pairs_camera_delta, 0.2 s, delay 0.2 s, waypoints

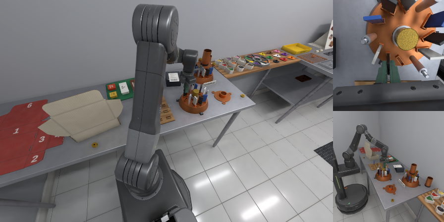R 129 -138 815, 0 65 76, 42 69 -59, 5. Base. Head -26 49. Camera 636, 0 -65 -76

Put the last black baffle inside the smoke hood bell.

position x=+0 y=+1 z=+1 rotation rx=+0.1 ry=+0.0 rz=+0.3 grip=+9
